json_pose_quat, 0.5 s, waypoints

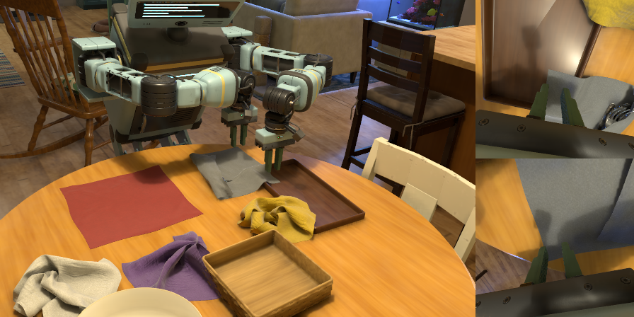R 339 130 39, 1 0 -100, -1 -100 0, 24. L 547 127 52, 1 0 -100, -1 -100 0, 22. Base. Camera 1532 -611 717, -75 47 -47, 51 86 5
{"right": {"position": [0.339, 0.130, 0.039], "rotation": [0.002, -1.000, 0.003, -0.003], "gripper": 0.024}, "left": {"position": [0.547, 0.127, 0.052], "rotation": [0.001, 1.000, -0.003, 0.003], "gripper": 0.022}, "base": [0.000, 0.000, 0.000]}

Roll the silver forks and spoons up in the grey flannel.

{"right": {"position": [0.339, 0.131, 0.033], "rotation": [0.003, -1.000, 0.003, -0.003]}, "left": {"position": [0.547, 0.125, 0.043], "rotation": [0.000, 1.000, -0.003, 0.003]}}
